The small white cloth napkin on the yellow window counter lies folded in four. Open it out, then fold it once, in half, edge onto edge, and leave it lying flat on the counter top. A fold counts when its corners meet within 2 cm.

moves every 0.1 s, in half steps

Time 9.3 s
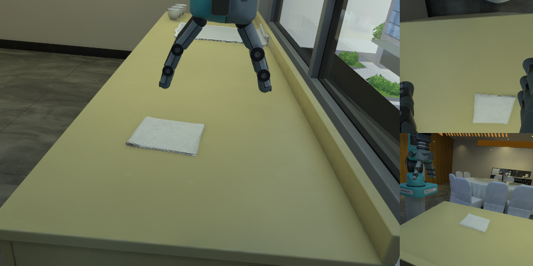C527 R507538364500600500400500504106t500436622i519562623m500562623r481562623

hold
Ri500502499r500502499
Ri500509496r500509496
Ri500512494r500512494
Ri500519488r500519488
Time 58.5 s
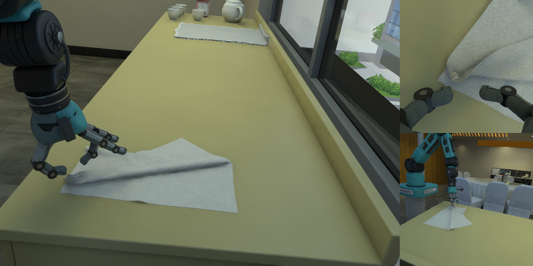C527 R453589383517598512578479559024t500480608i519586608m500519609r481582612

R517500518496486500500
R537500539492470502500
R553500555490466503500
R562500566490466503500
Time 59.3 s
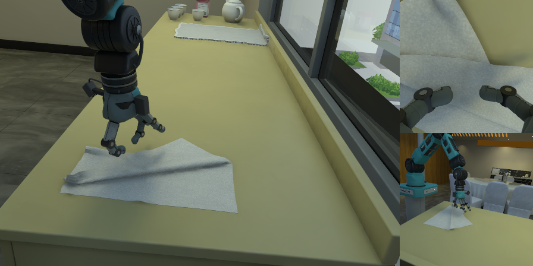C527 R474589406509599506546490588024t500480608i519586608m500519609r481582612

R569502571493466504500
R567502572493466504500
R566504571496466505500
R564506570496464505500
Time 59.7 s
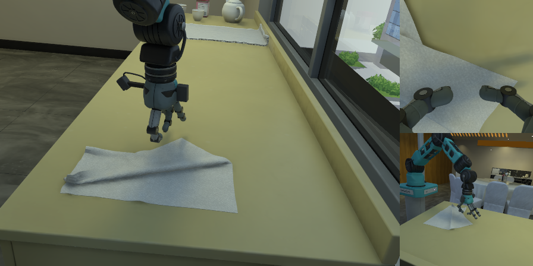C527 R488589421504600503523496597024t500480608i519586608m500519609r481582612

R555508559496464505500
R544512547496468505500
R528516530497478504500
R514522517499488503500
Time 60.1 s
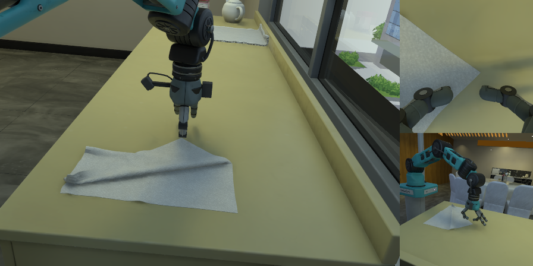C527 R498592431500600500500500600024t500480608i519586608m500519609r481582612

R507520508
R502518504
R500510500
hold
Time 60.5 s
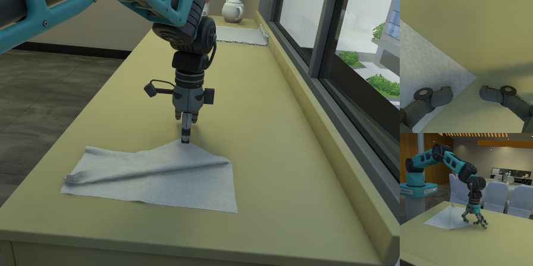C527 R499596432500600500498500600024t500480608i519586608m500519609r481582612

hold
hold
R491504500
R484508500
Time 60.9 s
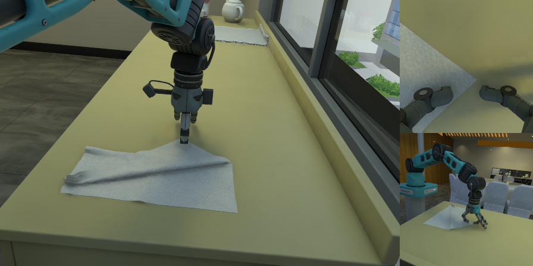C527 R497596432500600500499500600024t500480608i519586608m500519609r481582612

R488512500500498500500
R497512499t500502499m500499500
R499510498496500500500m500498499
R498504496493500499500t500504498i500497503m500495498r500501499
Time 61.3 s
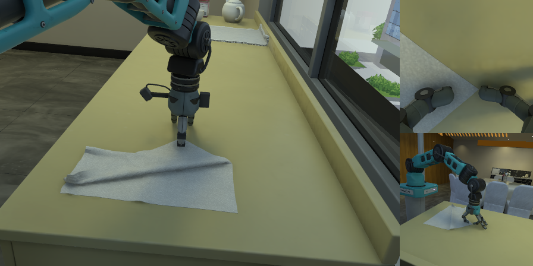C527 R497598432500600499498501600022t500481608i519586608m500517608r481583611

R500504496t500504498i500494505m500493497r500497502
R500506496t500503499i500493505m500496499r500495504
R499506494t500503499i500494505m500496499r500494505
R500506491t500503499m500496499r500493505
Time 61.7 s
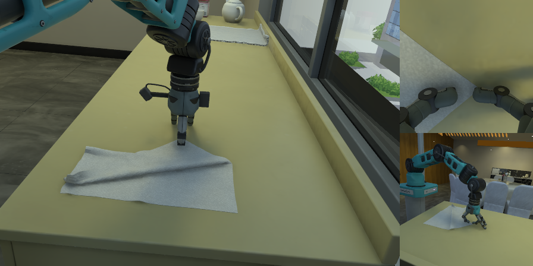C527 R497597431501600499498501600012t500484606i519584611m500512606r481583612

Rt500504499i500495504r500493505
Ri500494505m500497499r500493505
Rt500503500i500493505m500497500r500495504
Rt500499502i500503497m500504503r500503498
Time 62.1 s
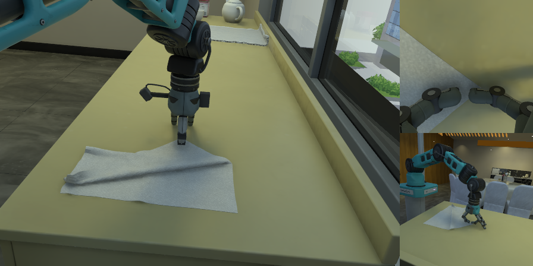C527 R497597431500600499498501600006t500488606i519583611m500508606r481583611

Rt500496502i500504496m500506503
R498498496498500501500m500507503r500505495
R498490501503500501500t500498501i500502498m500503501r500503497
R501490506t500496500m500504500r500502498
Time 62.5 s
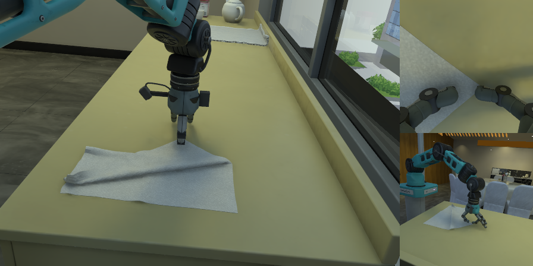C527 R496596431500600500498500600015t500484608i519587608m500514609r481587607

R501496511t500495500i500500501m500504500r500500501
R500500509500500500500
R500502504
hold
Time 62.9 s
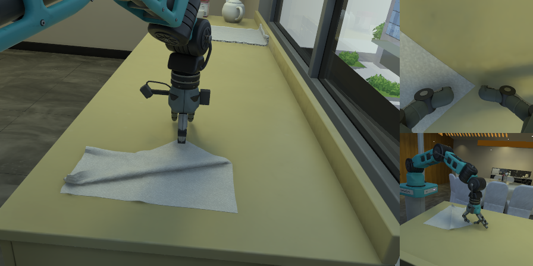C527 R497596433500600500498500600023t500480607i519585609m500518609r481586609

Rm500501500
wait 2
R501504497
R503508496
R503510496
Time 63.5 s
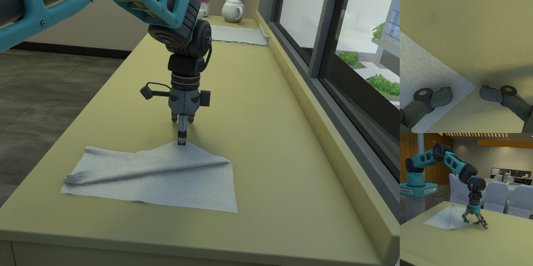C527 R497597432500600500498500600024t500480607i519585610m500519609r481585610

R502508499t500502500m500498500
R501506497i500501499m500497499r500501499
Rt500504499i500498501m500495498r500498501
R500504496497500499500t500504499i500495504m500494498r500495504
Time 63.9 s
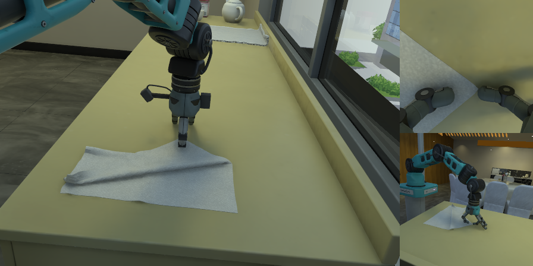C527 R497598432500600500498500600020t500482607i519585610m500516608r481585610

R499504494t500504499i500493506m500494498r500493506
R501504493t500504499i500493506r500493506
R501506493t500504499i500493506m500496499r500493505
Ri500493505m500497499r500493505
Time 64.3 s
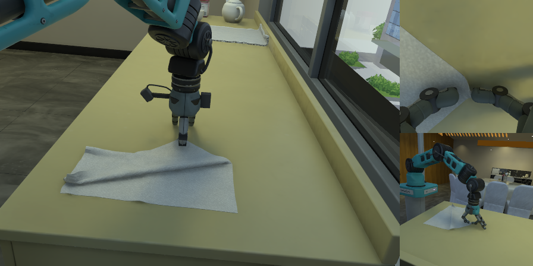C527 R497598431501600501497499600010t500486606i519582612m500510606r481582612

R499506494t500503499i500493505m500497499
Rt500499502i500504497m500504503r500505495
Rt500498502i500506495r500506494
Rt500500502i500506494m500501503r500506495
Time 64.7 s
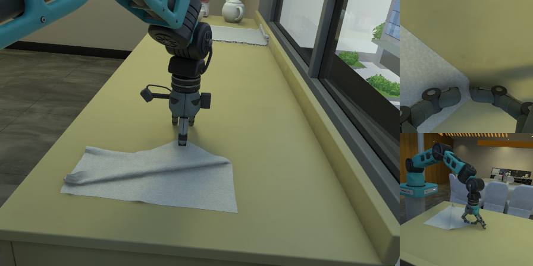C527 R497598431500600500498500600010t500487607i519583611m500511608r481584610

R499504498500500500500t500504501i500503497m500496501r500503498
R499502498503502501500t500505500
R500502496503502501500m500495500r500499501
R500500496503500501500t500504500m500495500
